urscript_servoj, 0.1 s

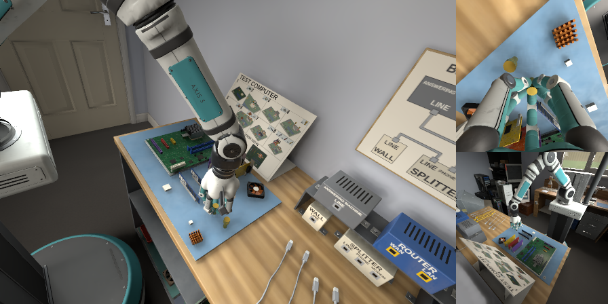R joints 33 39 106 0 35 -123, 494 -281 47, 0 0 -100, 0 100 0, 14, tips 0 -15 146, 14 -4 146, 9 12 146, -9 12 146, -14 -4 146. Torso joints 671. Base. Camera 206 -556 581, 57 54 -62, 77 -62 17
servoj([0.5750, 0.6819, 1.8488, -0.0033, 0.6125, -2.1400])
rq_move(233)
set_thumb([0.000, -0.015, 0.146])
set_index([0.014, -0.004, 0.146])
set_middle([0.009, 0.012, 0.146])
set_ring([-0.009, 0.012, 0.146])
set_little([-0.014, -0.004, 0.146])
set_torso([0.671])
set_base([0.000, 0.000, 0.0000])

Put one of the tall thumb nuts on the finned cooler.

servoj([0.5679, 0.6403, 1.8605, 0.0035, 0.6406, -2.1558])
rq_move(254)
set_thumb([0.000, -0.008, 0.142])
set_index([0.002, -0.001, 0.140])
set_middle([0.002, 0.003, 0.140])
set_ring([-0.002, 0.003, 0.140])
set_little([-0.002, -0.001, 0.140])
set_base([0.000, 0.000, -0.0001])
